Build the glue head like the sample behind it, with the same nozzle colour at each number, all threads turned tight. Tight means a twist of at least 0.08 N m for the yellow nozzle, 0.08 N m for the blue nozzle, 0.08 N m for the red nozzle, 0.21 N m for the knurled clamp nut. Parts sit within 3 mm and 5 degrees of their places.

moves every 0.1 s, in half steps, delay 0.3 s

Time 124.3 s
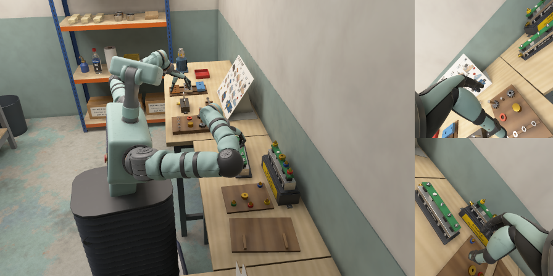C534 R523696529501600501597499522042t513512605i518566605m503567605e512658452 L461685650500600500404500474081t513510603i518411604m503410605e375676657

R469442409498488501500
R469444409498490501500
R469444411498490501500
R469444411499488503500
R471446414499488503500
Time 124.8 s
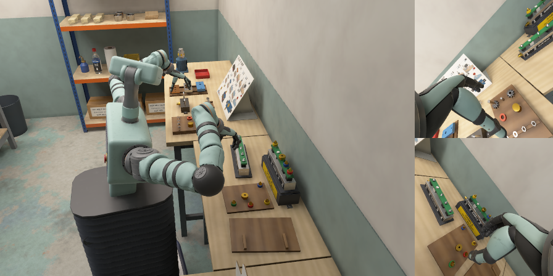C534 R514681505501600500594499533042t513512605i518566605m503567605e495653426 L461685650500600500404500474081t513510603i518411604m503410605e375676657

R477456431500492500500
R482466451500494500500
R490482474
hold
R501498497
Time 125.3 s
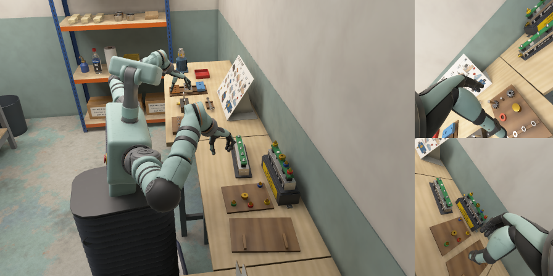C534 R507668484500600500591499542042t513512605i518566605m503567605e465648408 L461684650500600500404500474081t513510603i518411604m503410605e375676657

hold
B500499500
B499491500
B497477500
B495462499
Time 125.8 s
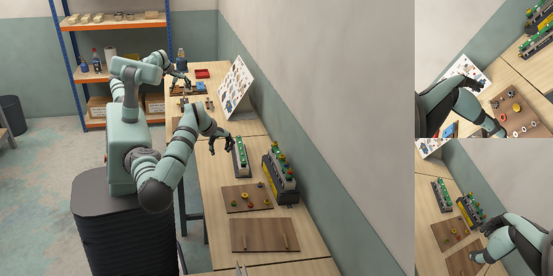C534 R507667482500600500590500543042t513512605i518566605m503567605e460648406 L462685650500600500404500474081t513510603i518411604m503410605e376676657

B494452499
B494449499
B494454499
B495464499
B498479500
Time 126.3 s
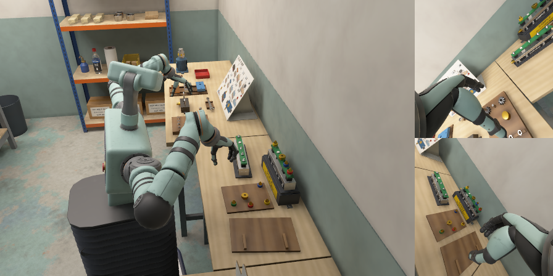C534 R509667464500600500591500542042t513512605i518566605m503567605e460648391 L464684631500600500403500474081t513510603i518411604m503410605e378675642

hold
hold
hold
hold
hold
